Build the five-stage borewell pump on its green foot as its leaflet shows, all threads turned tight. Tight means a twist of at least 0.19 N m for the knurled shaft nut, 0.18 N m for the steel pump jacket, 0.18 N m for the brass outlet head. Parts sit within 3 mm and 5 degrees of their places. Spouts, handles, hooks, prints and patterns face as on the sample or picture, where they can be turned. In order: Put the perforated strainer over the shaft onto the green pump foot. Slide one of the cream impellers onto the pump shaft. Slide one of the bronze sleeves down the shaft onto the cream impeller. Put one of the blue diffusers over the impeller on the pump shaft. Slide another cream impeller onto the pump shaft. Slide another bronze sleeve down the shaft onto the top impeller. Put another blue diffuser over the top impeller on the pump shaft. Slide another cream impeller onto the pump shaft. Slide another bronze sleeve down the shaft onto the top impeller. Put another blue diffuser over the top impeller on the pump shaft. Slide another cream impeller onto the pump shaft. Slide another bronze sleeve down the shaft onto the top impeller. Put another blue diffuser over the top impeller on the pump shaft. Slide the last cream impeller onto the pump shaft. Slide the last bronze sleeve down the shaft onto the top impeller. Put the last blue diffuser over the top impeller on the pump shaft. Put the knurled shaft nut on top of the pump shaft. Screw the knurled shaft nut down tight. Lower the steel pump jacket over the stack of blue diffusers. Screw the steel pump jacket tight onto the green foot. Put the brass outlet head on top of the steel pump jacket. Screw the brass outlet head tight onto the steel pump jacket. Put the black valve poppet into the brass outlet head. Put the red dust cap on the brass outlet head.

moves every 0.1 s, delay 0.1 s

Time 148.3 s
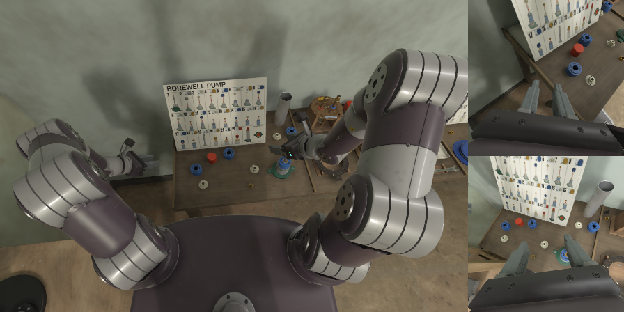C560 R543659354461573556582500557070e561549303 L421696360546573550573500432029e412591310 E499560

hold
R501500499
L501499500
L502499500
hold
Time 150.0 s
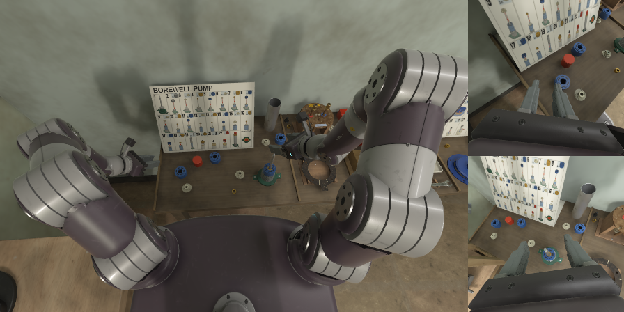C560 R543659354462573556582500557070e559550303 L422696360546573550573500432029e411591310 E499560

B517438519
B518435520
B518433521
B519431522
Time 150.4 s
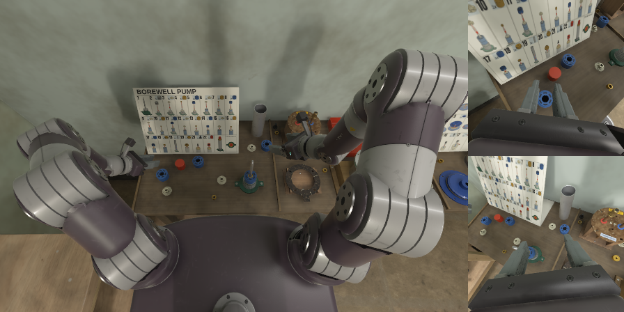C560 R543659354461573556582500557070e558550302 L422696360546573550573500432029e409591310 E499560

B520431522
B519432521
B519432521
B518434520
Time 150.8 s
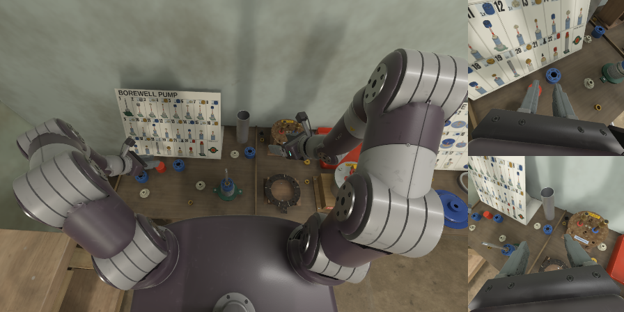C560 R543659354461573556582500557070e558550302 L421696360546573550573500432029e409591310 E499560

B517438519
B516440519
B515445517
B514449516
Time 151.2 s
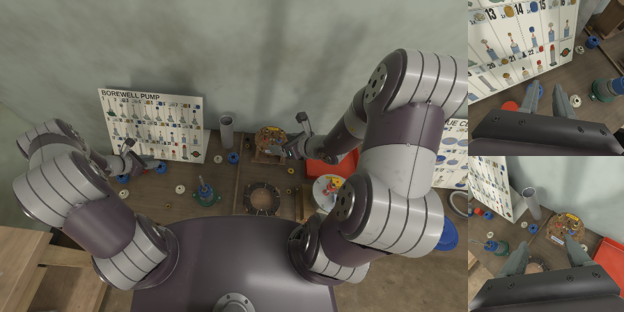C560 R543659354461573556582500557070e558550302 L421696360546573550573500432029e409591310 E499560

B513455514
B511461512
B508468510
B506474508
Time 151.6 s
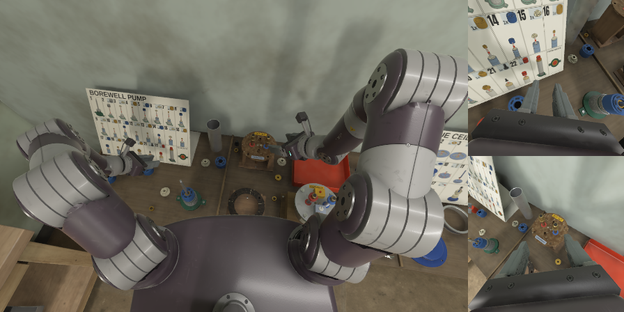C560 R543659354461573556582500557070e559550302 L421696360546573550573500432029e410591310 E499560

B505482505
B503489503
hold
hold
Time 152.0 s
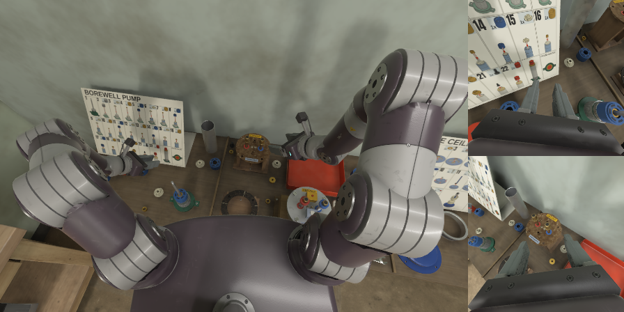C560 R543659354461573556582500557070e560550303 L421696360546573550573501432029e411591310 E499560

hold
hold
hold
hold
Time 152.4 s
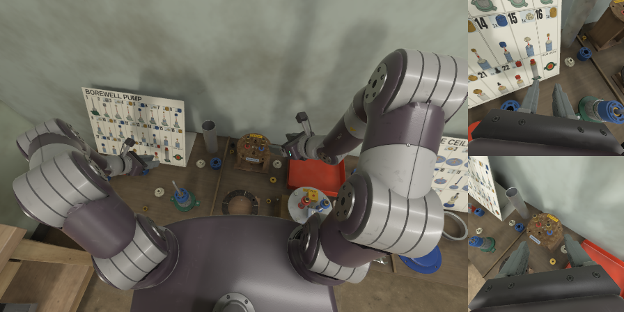C560 R543659354462573556582500557070e562550303 L422696360546573550573500432029e413591310 E499560

E512498
E538494
E568489
E587486
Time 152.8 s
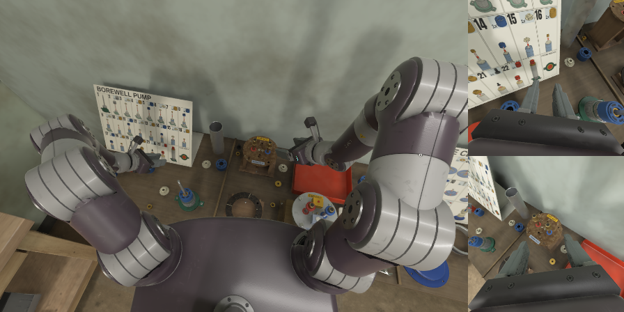C559 R553659350466573559587500550070e567550298 L432697366550573546567500426029e419591317 E504559

E584486
E559490
hold
hold
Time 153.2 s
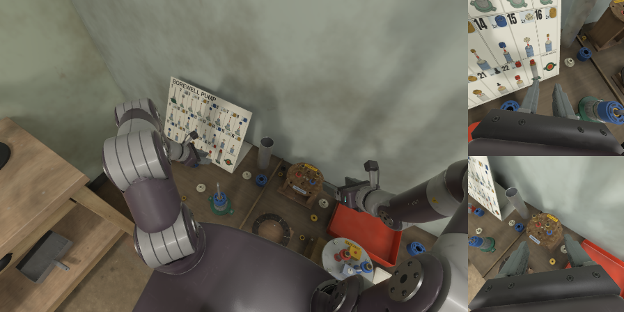C556 R587660327487573567598500520070e584551273 L478697380562573528540500408029e450592338 E523556

hold
hold
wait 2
R505502494500501500460 L499503495500500500503
R512505488499502500460 L497507490
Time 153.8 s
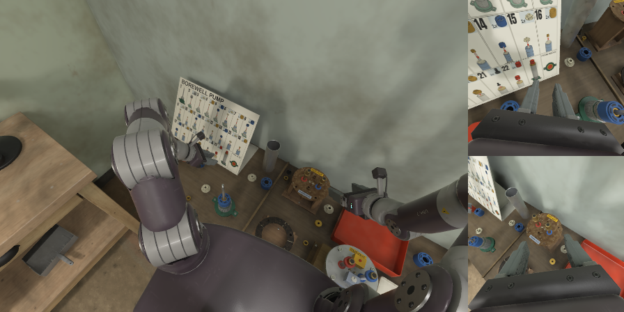C556 R590660325488573567598500517070e585551271 L482698381563573526538500408029e453592340 E524556

R521509480499504500460 L494513483
R529512473499506500500 L492520477
R535515468499507500500 L490525472
R538517466499508500489 L488528469
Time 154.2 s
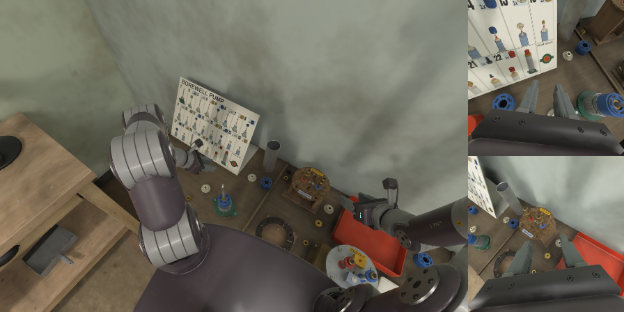C556 R598664317492574567599500512040e592553268 L479704375563573526538500408032e450597338 E524556

R539518465498509499500 L489527470499499500500
R539518464498509499500 L491523474
R540518464498508499500 L493516481
R540518464498508500500 L496510487500500501500
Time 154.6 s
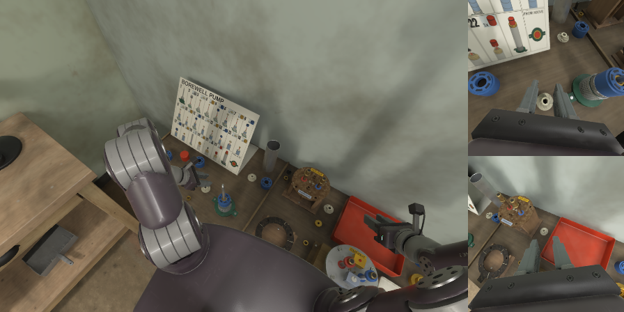C556 R614671303500575566600500500029e604560259 L474715363563573526539500408032e444606335 E524556

R540518464498509500500 L498504494
R540518463498509499500
R540518463498509499500
R539519464498508500500 L500500499
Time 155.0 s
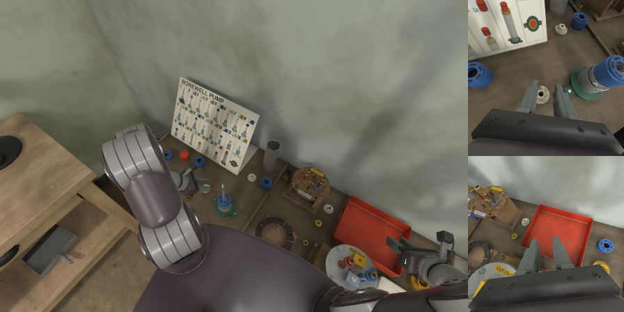C556 R631679288507576564599501488029e615567248 L473718360563573526539500408032e442609333 E524556

R538521465498508500500
R538521466498508499500
R538522465498509499500
R537523465499509500500
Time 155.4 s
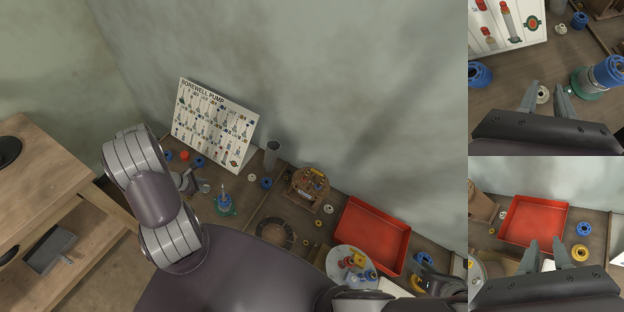C556 R647688273514578562597500477029e622576237 L473718360563573526539500408032e442609333 E524556

R536524466499508500500
R536524466498508500500
R537524467498508500500
R537524466498508500500
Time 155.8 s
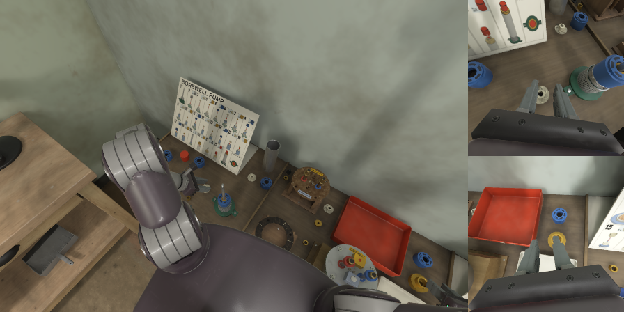C556 R663699259520578559594501466029e628588228 L473718360563573526539500408032e442609334 E524556

R536524466498508499500
R536524467498508499500
R537524466498509500500
R537524466498509500500
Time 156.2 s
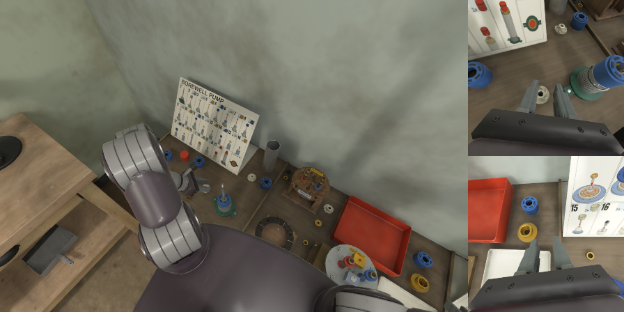C556 R678710244526580555590501456029e631603220 L473718360563573526539500408032e442609334 E524556

R534522468498508499500
R530519472499507499500
R523514479499505500500
R514509487499504500500
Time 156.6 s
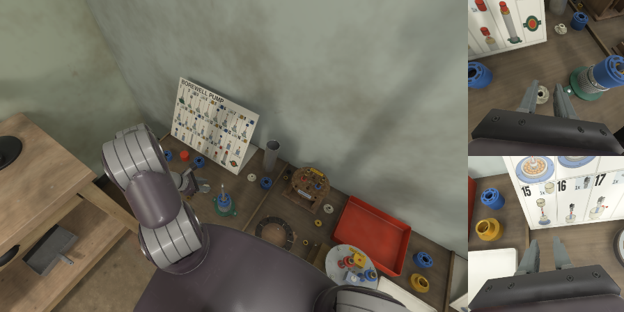C556 R692720231531581550585501447029e631621215 L473718360563573526539500408032e442609334 E524556

R507504494
hold
hold
hold
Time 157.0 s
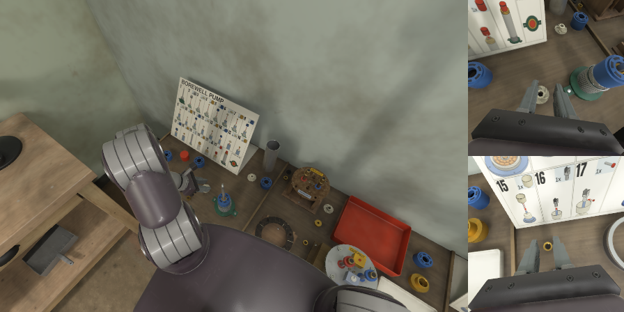C556 R696723227532581549583501444029e630628214 L473718360563573526539500408032e442609334 E524556

hold
hold
R501499500 L498500500
R501499501 L498500501
hold
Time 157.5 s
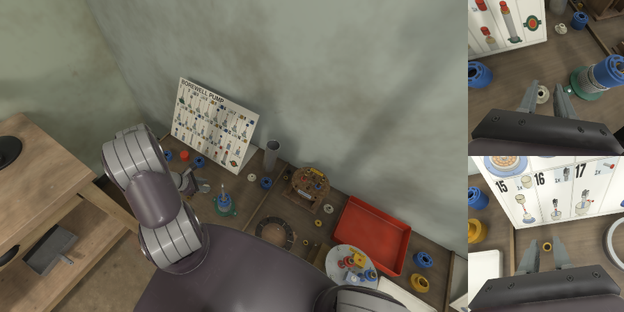C556 R697723227533581548583500444029e630628215 L473718360563573526539500408032e442609334 E524556

hold
hold
L498505502500499500500
L498510504500498500500
L498512504
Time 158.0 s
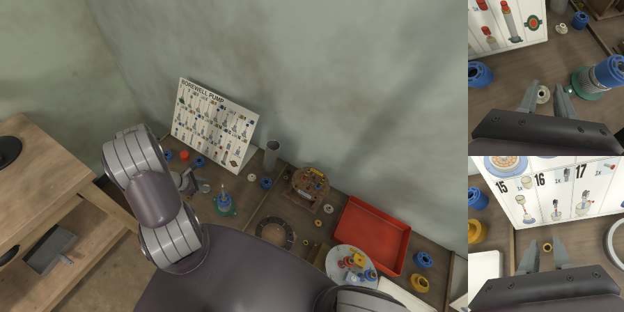C556 R697723228533581549583500444029e631628215 L473719361563573526539500408032e442610334 E524556

L499512502
L500507500
hold
L499500500
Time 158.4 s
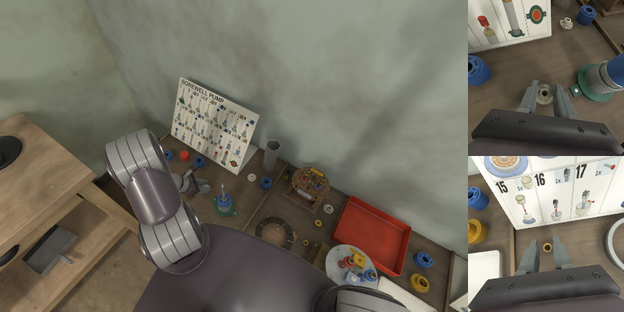C556 R697723228533581548583500444029e631628215 L473724362562573527540500408032e442614334 E524556

L499500500500500500481
hold
hold
hold
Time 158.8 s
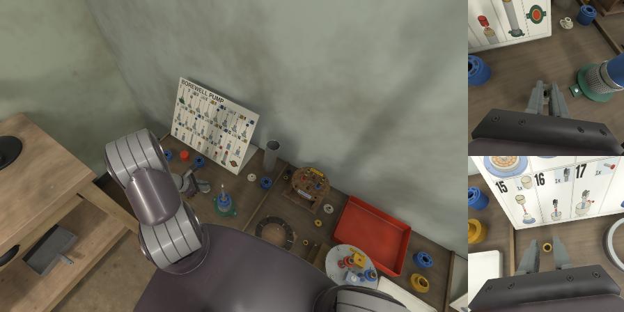C556 R697723228533581549583500444029e631628215 L472724362562573527540500408016e442614334 E524556

L499499500
L499492500500500500496
L499484499
L499473492500505499500
L499463484500510499500
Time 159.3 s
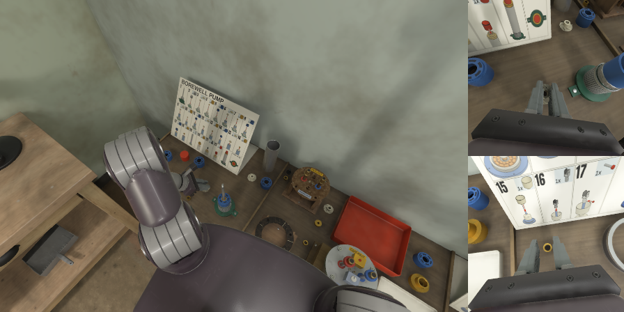C556 R697723228533581548583500444029e631628215 L472721361562574527541500409016e442611334 E524556

L499459475500514499500
L500458469500518499500
L502457467500519499500
L504456467499519499500
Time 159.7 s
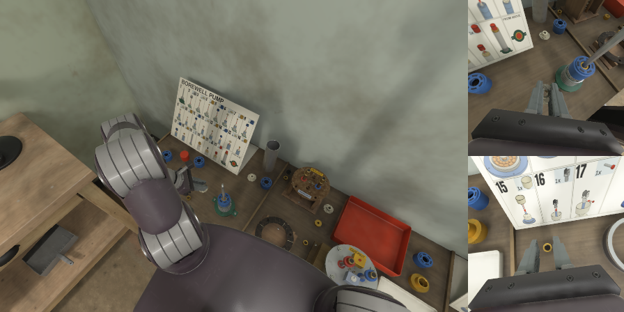C556 R697723228533581549583500444029e631628215 L472704352566573516523501403016e440595331 E524556

L510456469499516499500
L516455471499513499500
L523457474499509499500
L527458478499507499500
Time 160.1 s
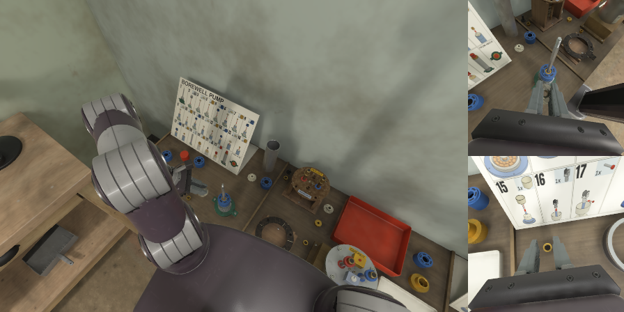C556 R697723228533581548583500444029e631628215 L476685338567574501500501400016e444576325 E524556

L528460481
L527465484499503499500
L520474488
Re501500500 L512483493e509485494
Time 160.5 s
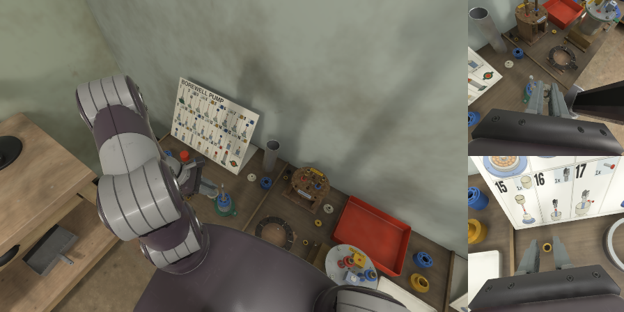C556 R697723228533581548583500444029e630628215 L488669329567574496494500400016e455560316 E524556

L505492497500501498500e502494500
L501497500500501499500e500499501
Le500500500
hold
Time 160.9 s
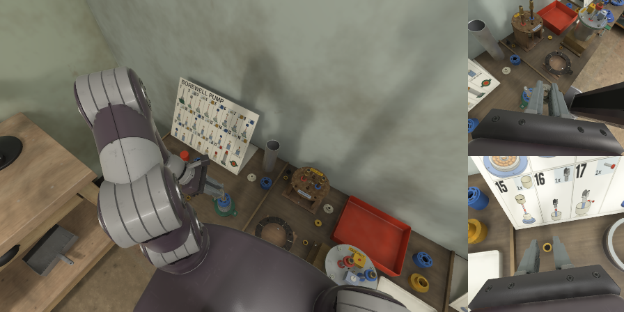C556 R697723228533581548583500444029e631628215 L492664327568573495492500400016e458556314 E524556

R500500500 L499500501
R501502501 L501500507
R502506502 L503501514
R501509502 L505502521
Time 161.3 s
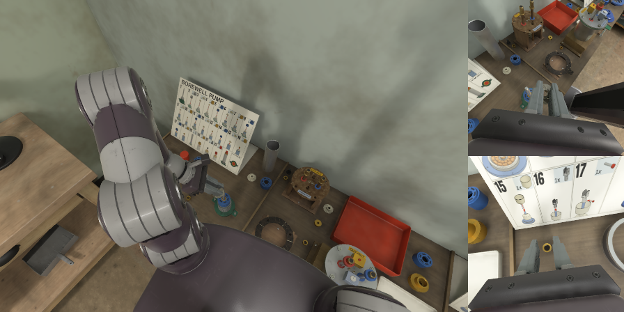C556 R697724228533581549583500444029e630629215 L492664329568573495492500400016e458556315 E524556

R500510501 L506502525
R500506500 L505505518
R500501500500501499485 L502508509
L499509503
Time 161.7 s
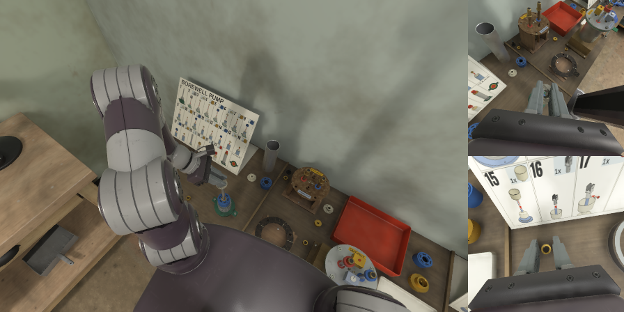C556 R698728228532581549583501444029e629636216 L495666337568573494492500400016e460558320 E524556

L498510501
L499510500
R499498500 L499511500
R499492500 L499513500
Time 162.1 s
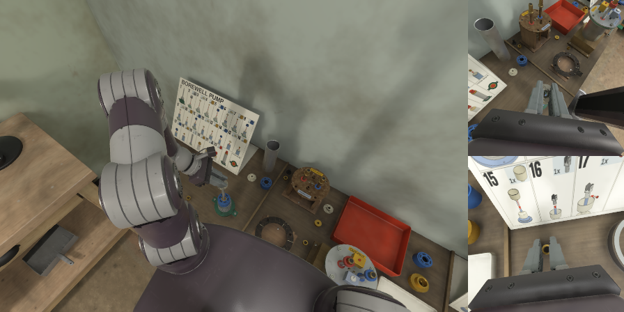C556 R698728228534581548582500443018e629635216 L495670338568573495492500400016e460562323 E524556

R497484501500499500500 L499516500
R490476507500497500500 L499523500
R479471515500495500500 L499530499
R468471523500493501500 L499537499
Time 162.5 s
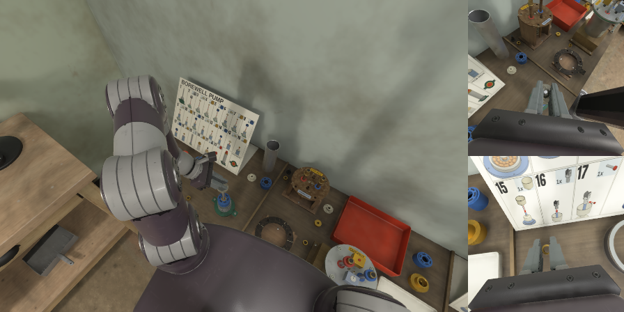C556 R696722229533581549583499444018e631625216 L495678338568573495492500400016e458569327 E524556

R461474528500490501500 L499540499
R458477531501489501500 L499536499
R458477531501489501500 L499528499
R458477530501489501500 L499519499
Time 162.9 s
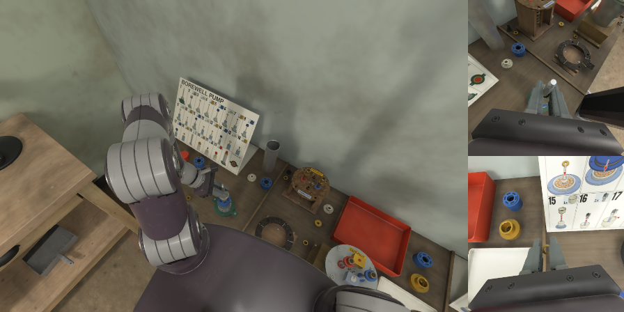C556 R682711240527581552589499455018e632604218 L495694338568573495492500400016e457584333 E524556

R458478530501490501500 L499512499
R461479528501491501500 L499505499
R465481526500491500500
R474486519500493500500
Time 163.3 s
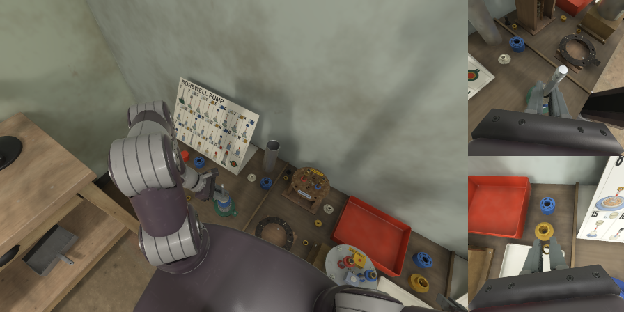C556 R665702252519581555594500467018e629590225 L495700338568573495492500400016e457589334 E524556

R483491512501495501500
R491495506
R497498501
hold
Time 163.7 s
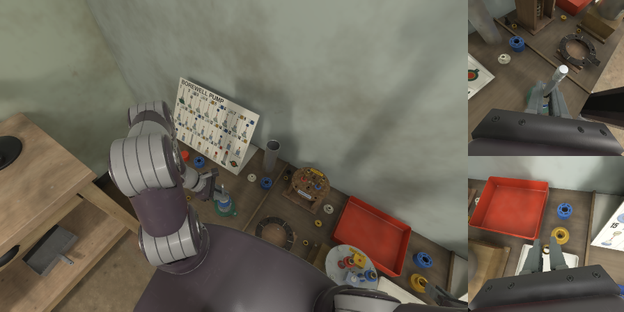C556 R657698258515581557597500474018e627585228 L495700338568573495492500400016e457589334 E524556

hold
hold
L499500498
R499499499
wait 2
R499499499 L499500499
L499501499
hold
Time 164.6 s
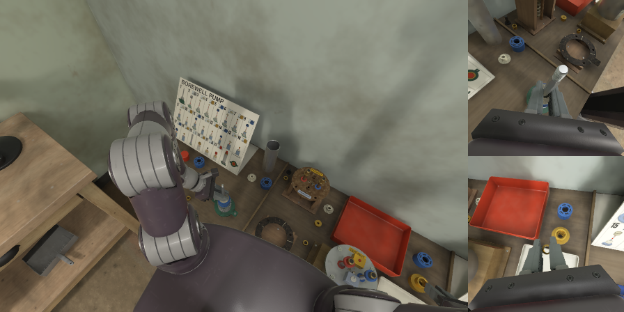C556 R657698258515581557597500475018e627585228 L495700338568573495492500400016e457590334 E524556

hold
hold
L499501499
L499502499
hold
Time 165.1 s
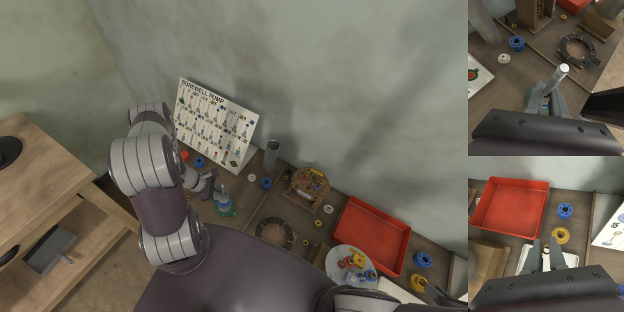C556 R657698258515581557597500475018e627585228 L495700338568573495492500400016e457590335 E524556

hold
hold
L499501499
hold
L499501499
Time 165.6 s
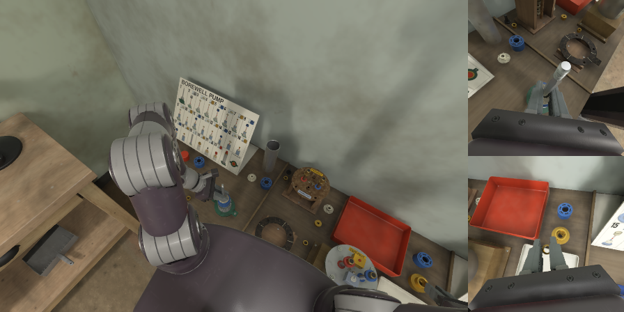C556 R657698258515581557597500475018e627585228 L495701338568573495492500400016e457591335 E524556

hold
hold
R494496504500499500500 L499501499500500500515
R487492510500497500500
R478487519500494500500
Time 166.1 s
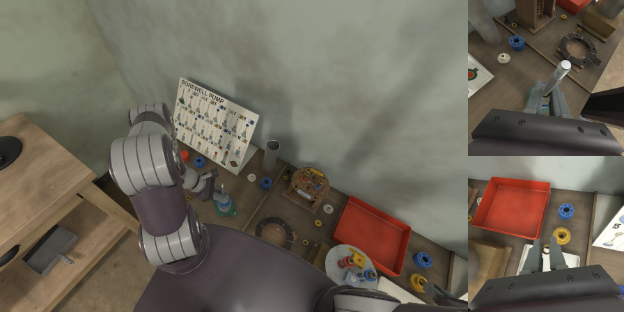C556 R655697260514581557597500476018e627584229 L495701338568573495492500400030e456591335 E524556

R470483527500492500500 L498500501
R465480532500491500500 L494497501
R462478535501491500500 L487492502
R461477535501490500500 L478486504500499500500
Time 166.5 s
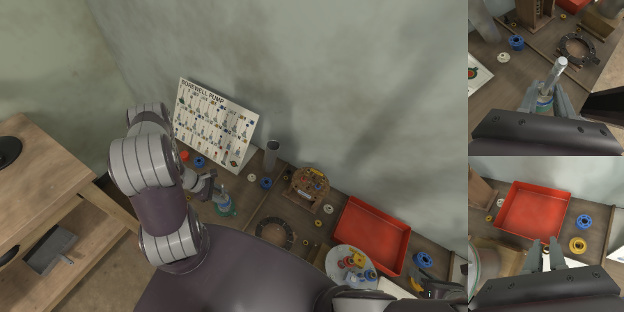C556 R642690271508581557599500487018e623577236 L494700338568573495492500400031e456590334 E524556

R461477535501490500500 L470483506500498500539
R460478535501490501500 L465490517500493501500
R460479534501490501500 L464500529500489502500
R458481532501489501500 L463506536500486502500
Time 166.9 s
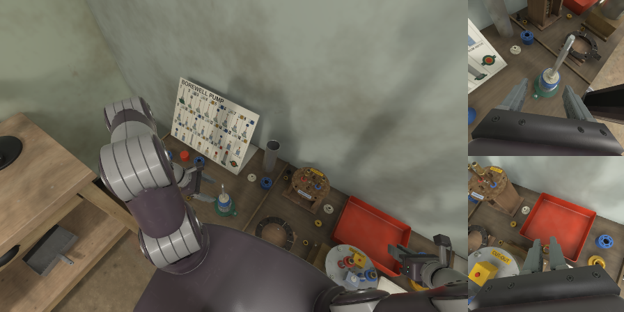C556 R626681286500581558600500501018e615567248 L481695344568574500500500400070e447585333 E524556

R454484529501489501500 L462509539499484502500
R452488525501489500500 L463511538499484502500
R449490522501489500500 L463512538500484502500
R447493519501488501500 L462513538501484503500
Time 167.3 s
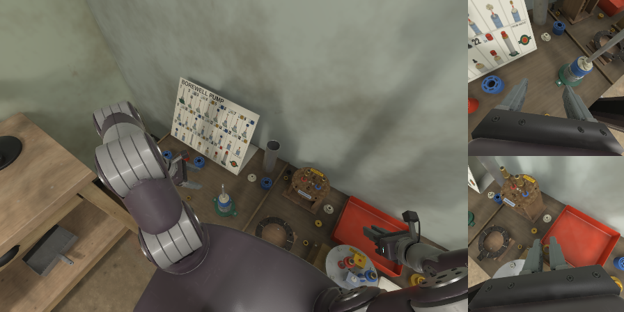C556 R607675298491581557599499517018e604560258 L465700360564575514522499402070e439590333 E524556

R446496517500488501500e476495522 L462513538500484503500
R446497515500489501500e476497524 L463513538500484502500
R446497515501489501500 L464513538500483502500
R445497515501488501500 L463513538500483503500
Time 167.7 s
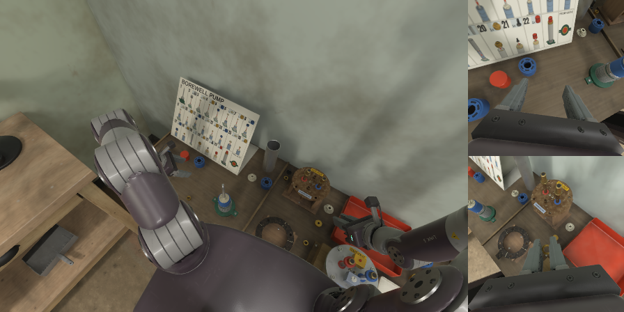C556 R584673305481582555595500533018e593557268 L449705376557577527544499410070e433598335 E524556

R445497514501488501500 L462513538499484503500
R446496513501489501500 L462514536499484502500
R446496514501489501500 L463513536500484502500
R445497514501488501500 L465512534500484503500
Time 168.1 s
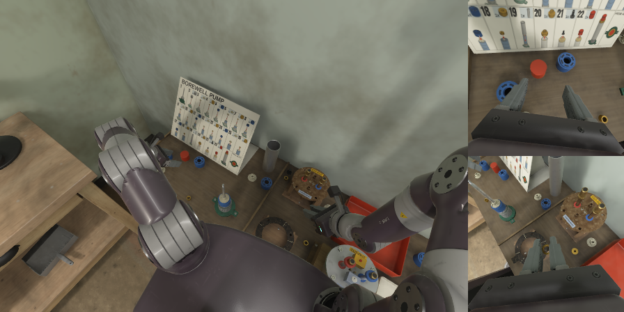C556 R561672312473582551588499548018e578556276 L433711393548579538564499423070e429608338 E524556

R445497514500488501500 L470510530500486502500
R447497513500489502500 L479507522500490502500
R446496513500489502500 L486504514500493501500
R446496514501488501500 L493501507
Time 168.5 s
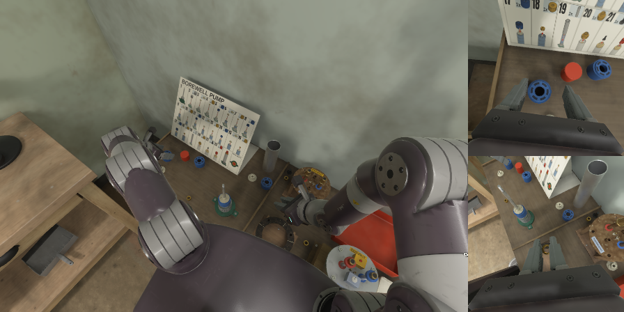C556 R538671318464582546579500562018e561556280 L422716404539581544576499435070e427619339 E524556

R445496513501488501500
R446496513500489501500
R447496513500489501500
R450497513501489501500
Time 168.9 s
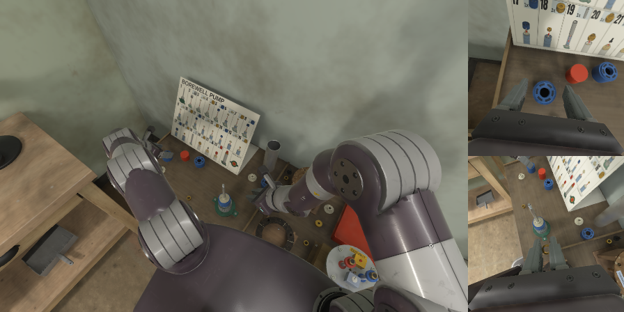C556 R515670324457582539567500574018e548556282 L420716405538581545577499436070e427621340 E524556

R456497511500490501500
R467497508500493501500
R479497504501496501500
R490498501501498501500
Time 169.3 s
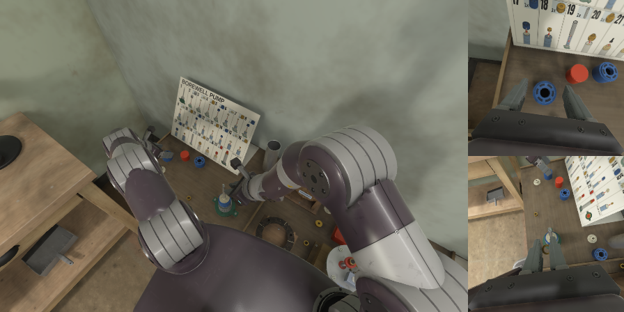C556 R499669329453581534558500582018e539558285 L421716405538581545577500436070e428620340 E524556

R498499500500499501500
hold
hold
R500499499
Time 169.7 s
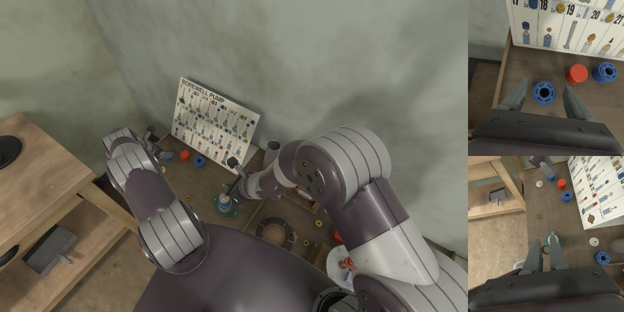C556 R497669329451581533557500582018e537558286 L421716405538581545577500436070e427620340 E524556

hold
L501498498
R501499498 L502497498
hold
hold
